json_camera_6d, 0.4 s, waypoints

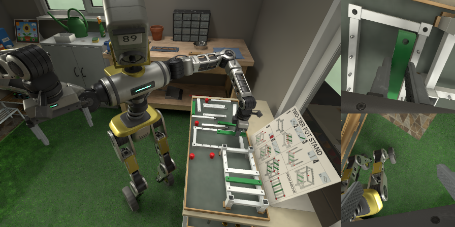R -294 49 512, 1 76 65, -80 39 -45, 110. L 369 108 987, 1 75 66, -14 65 -74, 21. Base. Camera 844, -1 -76 -66
{"right": {"position": [-0.294, 0.049, 0.512], "rotation": [0.596, 0.522, -0.611, -0.803, 0.395, -0.446], "gripper": 0.110}, "left": {"position": [0.369, 0.108, 0.987], "rotation": [0.989, 0.090, -0.114, -0.145, 0.654, -0.743], "gripper": 0.021}, "base": [0.000, 0.000, 0.000]}

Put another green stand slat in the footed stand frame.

{"right": {"position": [-0.294, 0.049, 0.512], "rotation": [0.596, 0.523, -0.610, -0.803, 0.396, -0.445], "gripper": 0.110}, "left": {"position": [0.373, 0.187, 0.890], "rotation": [0.991, 0.084, -0.108, -0.137, 0.648, -0.749], "gripper": 0.000}, "base": [0.000, 0.000, 0.000]}
